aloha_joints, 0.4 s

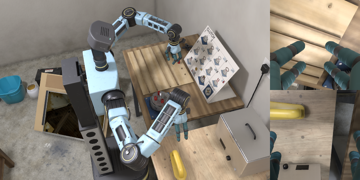R joints -6 93 33 123 -72 110 127, 340 -360 252, 0 0 -100, 0 100 0, 112, tips 19 -66 131, 19 66 131, -19 66 131, -19 -66 131. L joints 108 41 -104 93 -76 87 -19, 503 174 164, -1 -1 -100, 36 -93 1, 30, tips 18 23 131, 19 -23 131, -19 -23 131, -19 23 131. Torso joints 702. Base. Camera 70 -996 1335, 9 64 -76, 97 -23 -8
[1.878, 0.708, -1.808, 1.622, -1.330, 1.523, -0.324, 0.26, 0.018, 0.023, 0.131, 0.019, -0.023, 0.131, -0.019, -0.023, 0.131, -0.019, 0.023, 0.131, -0.100, 1.623, 0.572, 2.146, -1.254, 1.927, 2.224, 1.00, 0.019, -0.066, 0.131, 0.019, 0.066, 0.131, -0.019, 0.066, 0.131, -0.019, -0.066, 0.131, 0.702, 0.000, 0.000, 0.000]

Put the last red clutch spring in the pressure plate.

[1.737, 0.661, -1.834, 1.170, -1.387, 1.474, -0.718, 0.26, 0.018, 0.022, 0.131, 0.019, -0.023, 0.131, -0.019, -0.023, 0.132, -0.019, 0.023, 0.131, -0.100, 1.624, 0.572, 2.146, -1.254, 1.928, 2.224, 1.00, 0.019, -0.066, 0.131, 0.019, 0.066, 0.131, -0.019, 0.066, 0.131, -0.019, -0.066, 0.131, 0.702, 0.000, 0.000, 0.000]
